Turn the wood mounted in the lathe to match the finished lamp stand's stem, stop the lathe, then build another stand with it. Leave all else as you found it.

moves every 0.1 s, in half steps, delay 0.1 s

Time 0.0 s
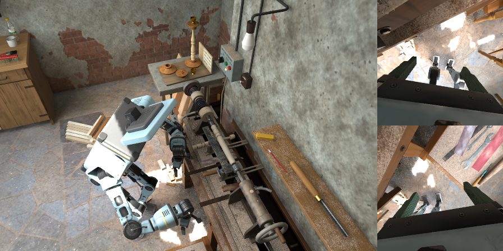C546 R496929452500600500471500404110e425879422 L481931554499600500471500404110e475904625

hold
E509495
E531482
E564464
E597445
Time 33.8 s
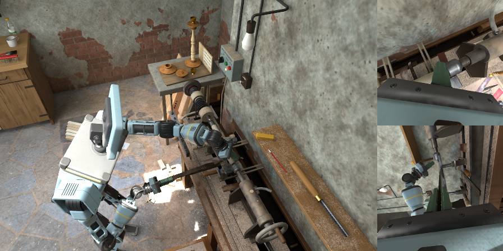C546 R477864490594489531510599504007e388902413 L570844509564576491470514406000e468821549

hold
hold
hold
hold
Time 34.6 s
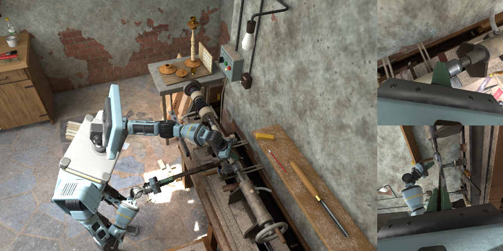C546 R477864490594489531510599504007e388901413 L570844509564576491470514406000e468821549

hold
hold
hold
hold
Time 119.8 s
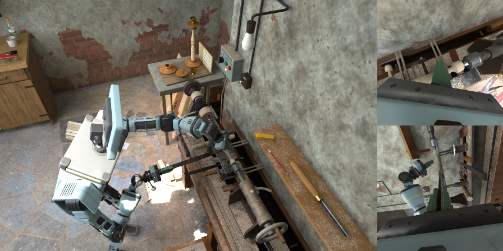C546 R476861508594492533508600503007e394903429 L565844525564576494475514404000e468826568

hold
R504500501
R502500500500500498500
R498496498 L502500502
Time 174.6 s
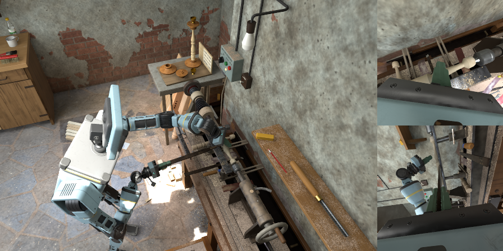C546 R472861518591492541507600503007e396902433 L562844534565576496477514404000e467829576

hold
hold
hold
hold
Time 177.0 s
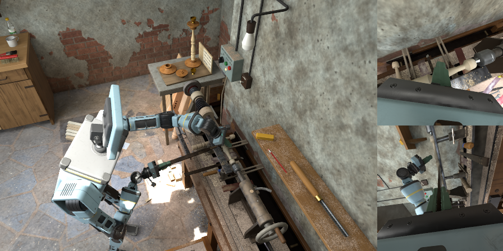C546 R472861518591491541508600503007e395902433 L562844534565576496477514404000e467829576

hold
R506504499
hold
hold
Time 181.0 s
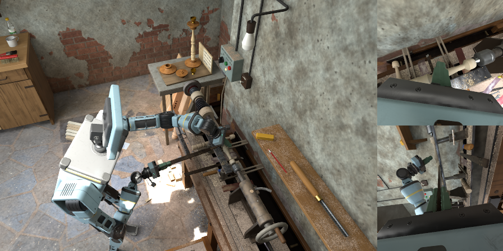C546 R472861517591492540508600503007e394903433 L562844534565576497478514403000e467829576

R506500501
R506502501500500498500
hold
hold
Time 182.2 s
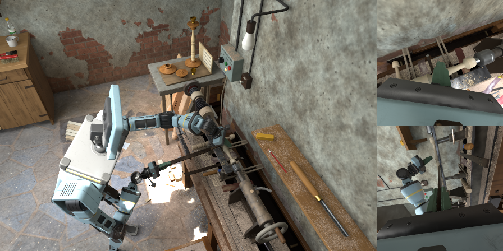C546 R473862517591491540508600503007e394903433 L562844534565576497478514403000e467829576

hold
R502498502500500498500
hold
R503498503500500498500
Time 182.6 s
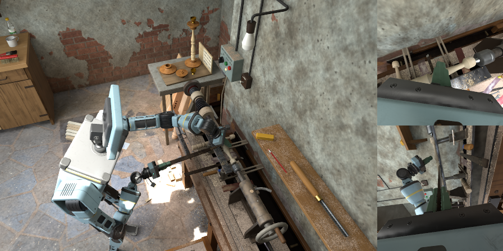C546 R472862517591491540508600503007e394903433 L562844534565576497478514403000e467829576

hold
hold
hold
hold
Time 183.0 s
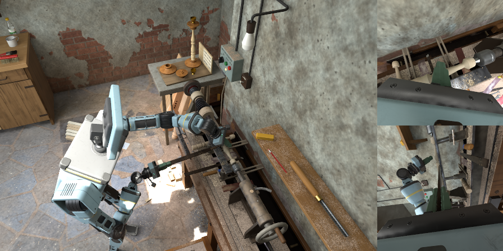C546 R472862517591491540508600503007e394903433 L562844534565576497478514403000e467829576

R506496501500500500500
R506494501500500502500
R507496504
hold
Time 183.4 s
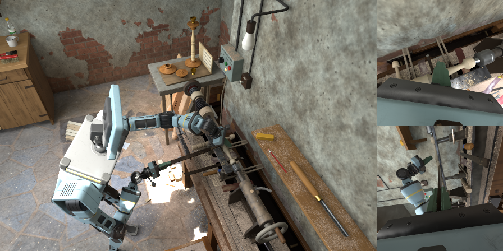C546 R473861517591492540507600503007e395902434 L562844534565576497478514403000e467829576

hold
hold
hold
R508504500
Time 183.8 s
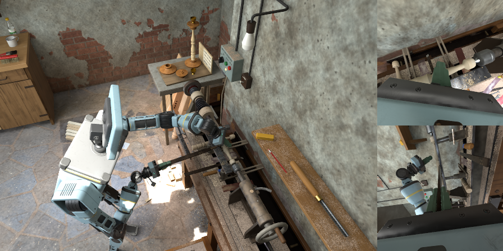C546 R473860518591493540506600503007e395902434 L562844534565576497478514403000e467829576

hold
R500498500500500498500
hold
hold
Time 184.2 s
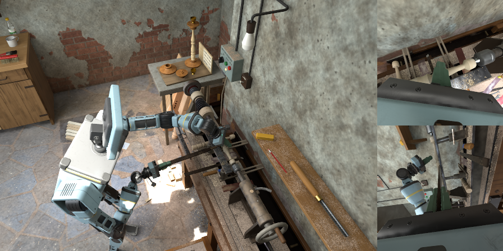C546 R473861518591491540508600503007e394903433 L562844534565576497478514403000e467829576

L500500500
R502498500
hold
hold
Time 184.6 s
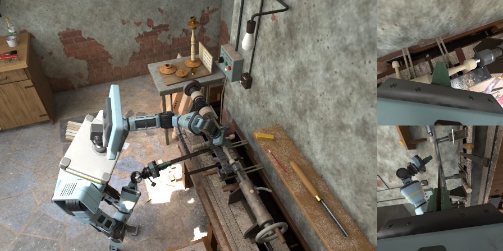C546 R472861518591491540508600504007e394903433 L562844534565576497478514403000e467829576

R506500501500502498500
R510502500
R510502500
R508502502498502498500
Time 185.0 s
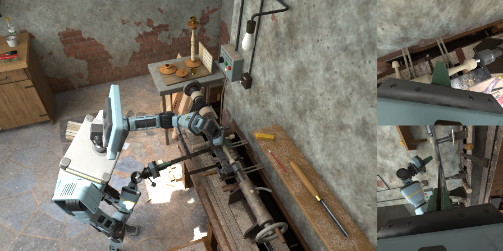C546 R473862518591491540508600504007e394903434 L562844534565576497478514403000e467829576

hold
R508500502
hold
hold
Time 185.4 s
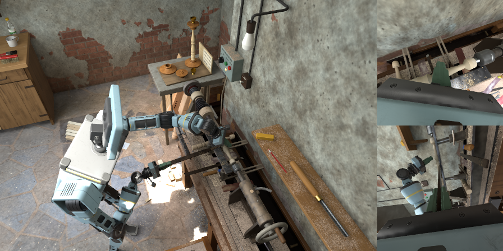C546 R473862518591491539509600503007e394903434 L562844534565576497478514403000e467829576

hold
hold
hold
R502500500500500498500
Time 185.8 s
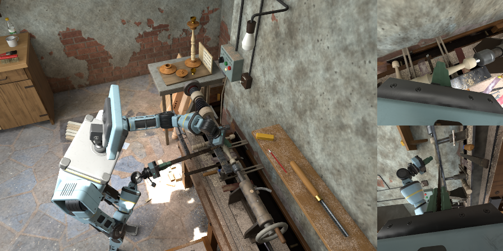C546 R473862517591491539509600503007e393903434 L562844534565576497478514403000e467829576

R502498500
hold
hold
hold
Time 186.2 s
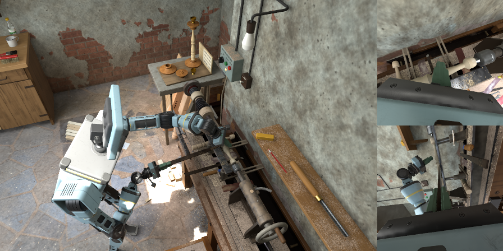C546 R473862517591491539509600503007e393903434 L562844534565576497478514403000e467829576

hold
hold
hold
hold
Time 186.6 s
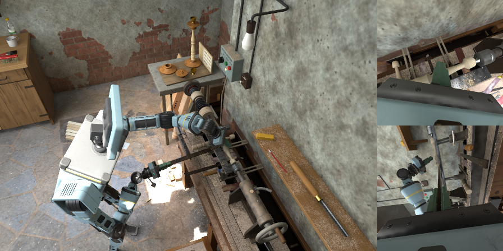C546 R473862517592491539509600503007e393903434 L562844534565576497478514403000e467829576

R496494499500500500500
R492490498500498502500
R492490498
hold
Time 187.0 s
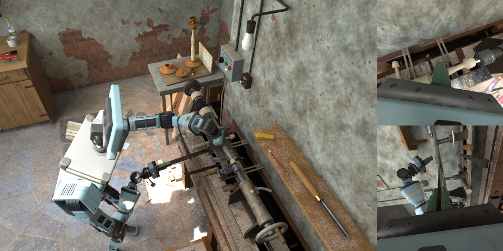C546 R472861517591492540507600503007e394903434 L562844534565576497478514403000e467829576

hold
hold
hold
hold
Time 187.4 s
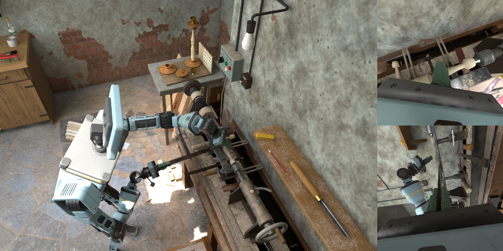C546 R472861517591492540507600503007e393903434 L562844534565576497478514403000e467829576

hold
R498496498501500496500
R498496498501500494500
R499496496
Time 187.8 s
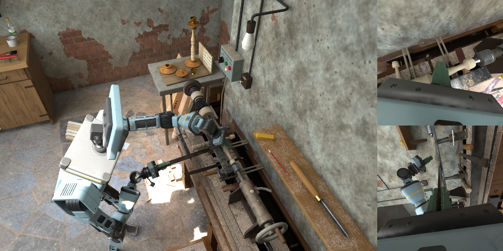C546 R471861517591492540508600502007e393903433 L562844534565576497478514403000e467829576

R501496494
R503498495
R504502499
R508502502
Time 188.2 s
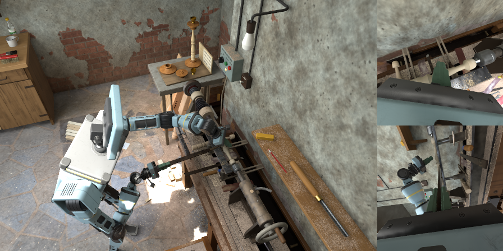C546 R472861516591492540508600503007e393903432 L562844534565576497478514403000e467829576

R509500504
R507498504
R504500501
R506500501500500498500
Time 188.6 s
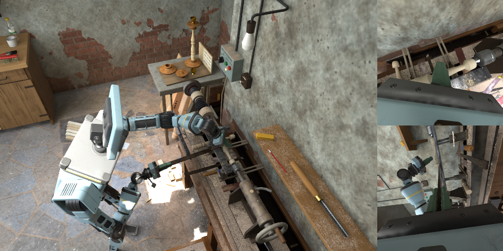C546 R473862516591491540509600503007e393903433 L562844534565576497478514403000e467829576

hold
hold
hold
hold
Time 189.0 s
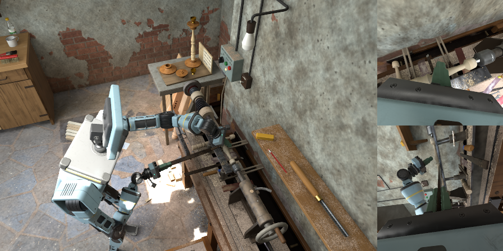C546 R473862516591490540509600503007e393903433 L562844534565576497478514403000e467829576

hold
R504500501
L502500500
hold
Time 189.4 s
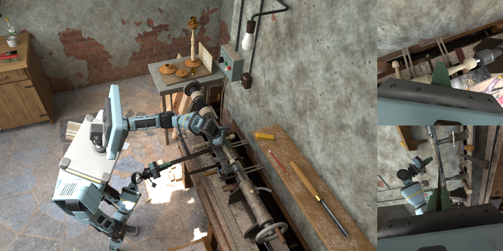C546 R473862516591491540509600503007e393903433 L562844534565576497478514403000e467829576

hold
hold
hold
hold
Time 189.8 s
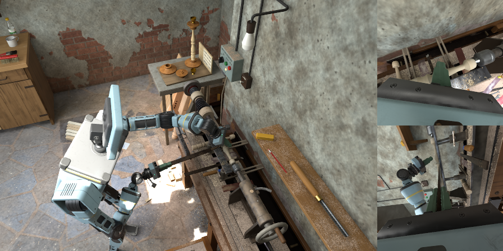C546 R473862517591490540509600503007e393903433 L562844534565576497478514403000e467829576

hold
R504500501
R502498500501500496500
R500498500
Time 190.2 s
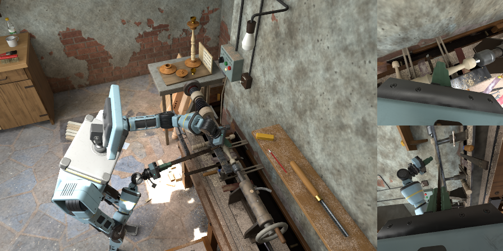C546 R473862516591490540509600503007e393903433 L562844534565576497478514403000e467829576

hold
hold
hold
hold
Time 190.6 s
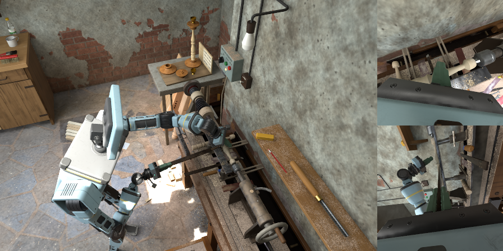C546 R473862516591490540510599503007e393903433 L562844534565576497478514403000e467829576

hold
R503498503500500498500
R503498503502500500500 L498498500
hold
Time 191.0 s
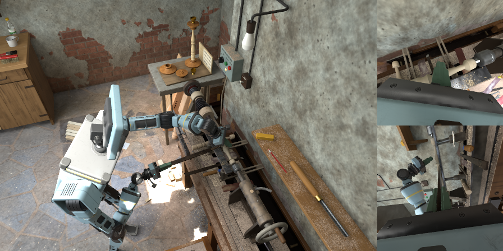C546 R473862517591490540509600503007e393903433 L562844534565576497478514403000e467829576

hold
R506500501
hold
hold
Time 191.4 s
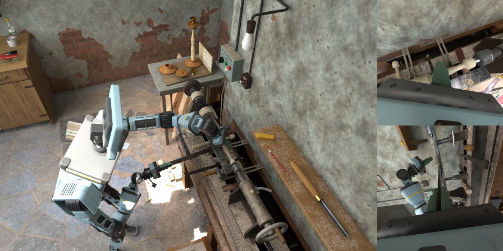C546 R473862517591490540509600504007e393903433 L562844534565576497478514403000e467829576

R503500503
hold
R506502501
hold
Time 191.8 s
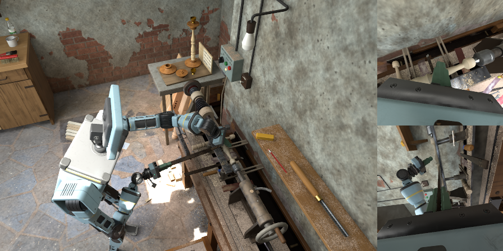C546 R473862517591490540509599504007e392903434 L562844534565576497478514403000e467829576

hold
R504502501498500498500
hold
R506500501
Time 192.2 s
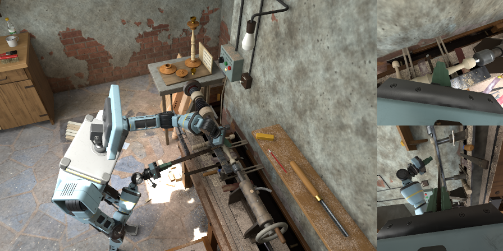C546 R473863517591490540510599503007e392903433 L562844534565576497478514403000e467829576

hold
R502500502501500496500
hold
hold
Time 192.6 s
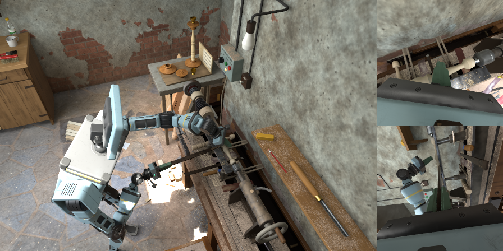C546 R474863517591490540510599504007e392903433 L562844534565576497478514403000e467829576

R500498500500500498500
hold
hold
hold
